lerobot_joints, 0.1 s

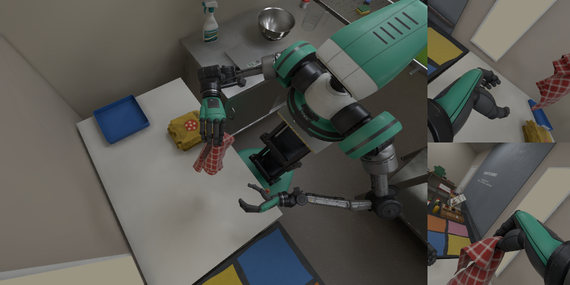R joints 63 32 -24 101 87 -63 -14, 523 -41 1330, 31 59 -75, 35 66 67, 0, tips 14 36 125, 18 48 125, 4 47 125, -12 47 122, -27 56 108. L joints -6 53 -25 124 -26 -13 154, 457 114 1025, 40 -90 -16, -91 -41 0, 63, tips 15 -8 124, 21 -85 125, 4 -86 125, -12 -86 121, -28 -85 109. Torso joints 345. Base. Camera 713 173 1916, -27 -34 -90, -84 54 5
{"right_j1.pos": 62.9, "right_j2.pos": 31.9, "right_j3.pos": -24.4, "right_j4.pos": 101.2, "right_j5.pos": 86.5, "right_j6.pos": -62.6, "right_j7.pos": -13.8, "right_grip.pos": 0, "right_thumb_x.pos": 13.7, "right_thumb_y.pos": 36.0, "right_thumb_z.pos": 125.4, "right_index_x.pos": 18.5, "right_index_y.pos": 48.0, "right_index_z.pos": 124.7, "right_middle_x.pos": 4.4, "right_middle_y.pos": 46.8, "right_middle_z.pos": 125.4, "right_ring_x.pos": -12.2, "right_ring_y.pos": 47.1, "right_ring_z.pos": 121.7, "right_little_x.pos": -27.4, "right_little_y.pos": 56.0, "right_little_z.pos": 108.4, "left_j1.pos": -5.7, "left_j2.pos": 53.2, "left_j3.pos": -24.7, "left_j4.pos": 123.7, "left_j5.pos": -26.3, "left_j6.pos": -13.1, "left_j7.pos": 153.6, "left_grip.pos": 65, "left_thumb_x.pos": 15.3, "left_thumb_y.pos": -8.0, "left_thumb_z.pos": 124.3, "left_index_x.pos": 21.0, "left_index_y.pos": -84.8, "left_index_z.pos": 125.2, "left_middle_x.pos": 4.2, "left_middle_y.pos": -86.3, "left_middle_z.pos": 125.2, "left_ring_x.pos": -12.4, "left_ring_y.pos": -85.9, "left_ring_z.pos": 121.5, "left_little_x.pos": -27.8, "left_little_y.pos": -85.0, "left_little_z.pos": 109.1, "t1.pos": 344.6, "forward.pos": 0.0, "left.pos": 0.0, "turn_left.pos": 0.0}

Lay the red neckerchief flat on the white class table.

{"right_j1.pos": 62.9, "right_j2.pos": 31.9, "right_j3.pos": -24.4, "right_j4.pos": 101.2, "right_j5.pos": 86.5, "right_j6.pos": -62.6, "right_j7.pos": -13.8, "right_grip.pos": 0, "right_thumb_x.pos": 17.9, "right_thumb_y.pos": 62.8, "right_thumb_z.pos": 114.7, "right_index_x.pos": 19.5, "right_index_y.pos": 34.6, "right_index_z.pos": 119.1, "right_middle_x.pos": 4.7, "right_middle_y.pos": 40.8, "right_middle_z.pos": 122.1, "right_ring_x.pos": -12.2, "right_ring_y.pos": 47.9, "right_ring_z.pos": 121.7, "right_little_x.pos": -27.4, "right_little_y.pos": 56.0, "right_little_z.pos": 108.4, "left_j1.pos": -3.6, "left_j2.pos": 51.3, "left_j3.pos": -26.2, "left_j4.pos": 122.9, "left_j5.pos": -21.1, "left_j6.pos": -12.1, "left_j7.pos": 149.3, "left_grip.pos": 56, "left_thumb_x.pos": 15.3, "left_thumb_y.pos": -17.6, "left_thumb_z.pos": 123.8, "left_index_x.pos": 21.0, "left_index_y.pos": -80.3, "left_index_z.pos": 125.2, "left_middle_x.pos": 4.2, "left_middle_y.pos": -84.2, "left_middle_z.pos": 125.2, "left_ring_x.pos": -12.4, "left_ring_y.pos": -81.1, "left_ring_z.pos": 121.5, "left_little_x.pos": -27.9, "left_little_y.pos": -83.3, "left_little_z.pos": 108.9, "t1.pos": 345.0, "forward.pos": 0.0, "left.pos": 0.0, "turn_left.pos": 0.0}
